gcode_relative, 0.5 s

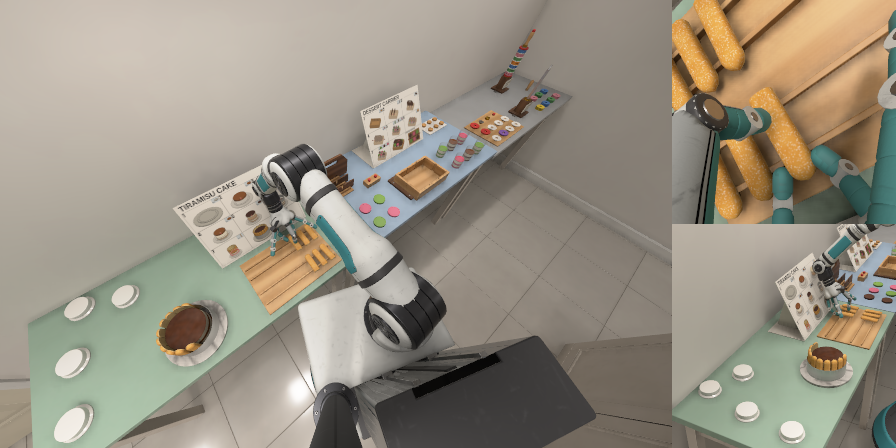R 514 198 39, -49 -18 -85, 80 29 -53, 45, tips 0 -30 145, 104 -34 137, 19 24 146, -19 24 145, -104 -34 136. Base. Camera 10 167 888, 51 -17 -84, -31 -95 0

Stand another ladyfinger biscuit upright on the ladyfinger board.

G91 G1 X-10.8 Y14.9 Z21.0 A3.0 B-7.1 C2.0 S38.3
M100 (thumb) 0.0 2.6 -1.0
M100 (index) -7.6 2.5 4.6
M100 (middle) -1.8 -1.9 -0.5
M100 (ring) 1.4 -2.0 -0.7
M100 (little) 7.8 2.4 4.1
